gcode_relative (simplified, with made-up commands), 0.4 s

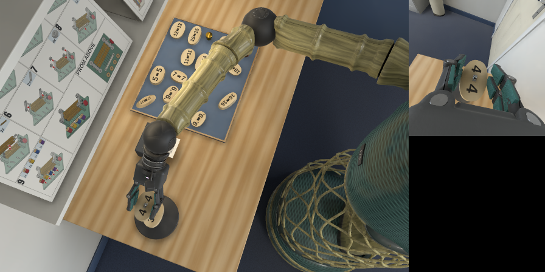R 740 306 299, 4 71 -70, 100 -4 1, 56. Base. Camera 527 401 1369, 10 -31 -95, -95 -30 0

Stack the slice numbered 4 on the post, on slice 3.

G91 G1 X0.2 Y0.1 Z-66.7 A0.0 B0.0 C0.0 S47.2
